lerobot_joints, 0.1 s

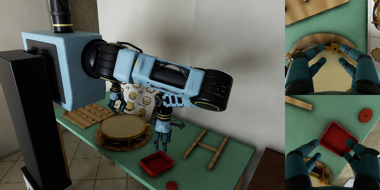R joints 69 67 -108 125 -121 66 43, 324 -242 112, 0 0 -100, -92 -39 0, 56, tips 19 -36 131, 19 36 131, -19 35 131, -19 -36 131. L joints 47 47 -74 99 -121 77 36, 433 201 93, 1 0 -100, 96 -27 1, 32, tips 19 24 131, 19 -24 131, -19 -23 131, -19 23 131. Torso joints 861. Base. Camera -268 -658 651, 68 62 -38, 67 -74 0
{"right_j1.pos": 68.6, "right_j2.pos": 67.3, "right_j3.pos": -107.9, "right_j4.pos": 125.0, "right_j5.pos": -120.6, "right_j6.pos": 65.5, "right_j7.pos": 42.9, "right_grip.pos": 50, "right_thumb_x.pos": 18.6, "right_thumb_y.pos": -36.1, "right_thumb_z.pos": 130.7, "right_index_x.pos": 18.6, "right_index_y.pos": 35.7, "right_index_z.pos": 131.0, "right_middle_x.pos": -18.6, "right_middle_y.pos": 35.5, "right_middle_z.pos": 130.8, "right_ring_x.pos": -18.6, "right_ring_y.pos": -35.8, "right_ring_z.pos": 131.1, "left_j1.pos": 46.7, "left_j2.pos": 46.8, "left_j3.pos": -74.4, "left_j4.pos": 98.8, "left_j5.pos": -121.4, "left_j6.pos": 77.3, "left_j7.pos": 35.7, "left_grip.pos": 28, "left_thumb_x.pos": 18.7, "left_thumb_y.pos": 23.7, "left_thumb_z.pos": 131.3, "left_index_x.pos": 18.6, "left_index_y.pos": -24.2, "left_index_z.pos": 131.4, "left_middle_x.pos": -18.6, "left_middle_y.pos": -23.1, "left_middle_z.pos": 131.1, "left_ring_x.pos": -18.6, "left_ring_y.pos": 23.0, "left_ring_z.pos": 130.9, "t1.pos": 860.6, "forward.pos": 0.0, "left.pos": 0.0, "turn_left.pos": 0.0}

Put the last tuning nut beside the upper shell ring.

{"right_j1.pos": 68.6, "right_j2.pos": 67.3, "right_j3.pos": -107.9, "right_j4.pos": 125.1, "right_j5.pos": -120.7, "right_j6.pos": 65.6, "right_j7.pos": 43.0, "right_grip.pos": 50, "right_thumb_x.pos": 18.6, "right_thumb_y.pos": -36.3, "right_thumb_z.pos": 130.7, "right_index_x.pos": 18.6, "right_index_y.pos": 35.6, "right_index_z.pos": 131.0, "right_middle_x.pos": -18.6, "right_middle_y.pos": 35.6, "right_middle_z.pos": 130.9, "right_ring_x.pos": -18.6, "right_ring_y.pos": -35.9, "right_ring_z.pos": 131.1, "left_j1.pos": 44.0, "left_j2.pos": 58.8, "left_j3.pos": -72.4, "left_j4.pos": 107.0, "left_j5.pos": -119.0, "left_j6.pos": 75.0, "left_j7.pos": 36.7, "left_grip.pos": 28, "left_thumb_x.pos": 18.7, "left_thumb_y.pos": 23.7, "left_thumb_z.pos": 131.3, "left_index_x.pos": 18.6, "left_index_y.pos": -23.9, "left_index_z.pos": 131.3, "left_middle_x.pos": -18.6, "left_middle_y.pos": -23.0, "left_middle_z.pos": 131.1, "left_ring_x.pos": -18.6, "left_ring_y.pos": 22.9, "left_ring_z.pos": 130.9, "t1.pos": 860.6, "forward.pos": 0.1, "left.pos": -0.2, "turn_left.pos": 0.0}
